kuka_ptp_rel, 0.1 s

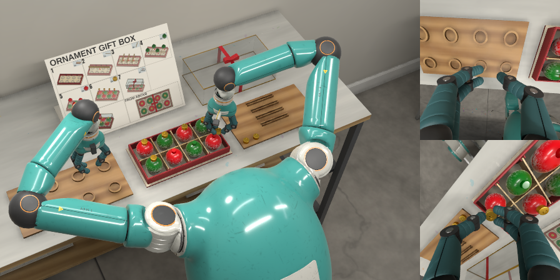R joints 145 69 -99 125 113 -76 31, 402 -119 108, 2 1 -100, 65 76 2, 11, tips 0 -15 145, 12 13 146, -12 13 147. L joints 118 95 -70 120 -72 97 -36, 430 301 133, 1 4 -100, 0 -100 -4, 23, tips 0 21 145, 12 -19 146, -12 -19 147. Torso joints 360. Base. Camera -585 524 1543, 53 -33 -79, -47 -88 5

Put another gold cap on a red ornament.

R: PTP_REL {A1 -0.14, A2 -3.11, A3 1.39, A4 -2.22, A5 0.63, A6 -0.64, A7 -2.89}
R: GRIP(0.3)
L: PTP_REL {A1 -0.02, A2 0.04, A3 0.00, A4 -0.01, A5 0.00, A6 -0.02, A7 -0.05}
